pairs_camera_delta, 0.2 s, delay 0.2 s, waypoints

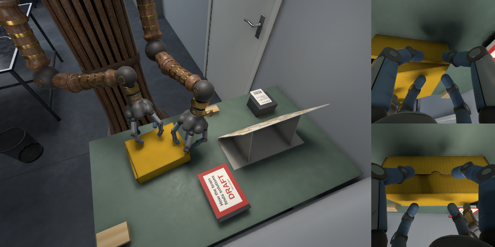R -182 43 877, 20 82 53, 91 4 -41, 102, tips 0 -61 179, 60 1 179, 0 61 179, -61 0 179. L 5 92 858, -23 77 60, 97 24 7, 58, tips 0 38 179, 38 0 179, -3 -40 179, -39 0 179. Base. Camera 849, -2 -58 -81

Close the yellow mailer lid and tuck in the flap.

R: position x=-5 y=+6 z=+29 rotation rx=+0.7 ry=-0.4 rz=+0.3 grip=+1 thumb thumb_x=+0 thumb_y=-1 thumb_z=+1 index index_x=+1 index_y=+0 index_z=+0 middle middle_x=+0 middle_y=+0 middle_z=+0 ring ring_x=+0 ring_y=+0 ring_z=+0 | L: position x=+3 y=-8 z=-8 rotation rx=+0.1 ry=+0.5 rz=-0.3 grip=-21 thumb thumb_x=+0 thumb_y=-9 thumb_z=-2 index index_x=-12 index_y=+0 index_z=-3 middle middle_x=+4 middle_y=+14 middle_z=-4 ring ring_x=+12 ring_y=+0 ring_z=-3 | base forward=+0 left=+0 turn_left=+0.0
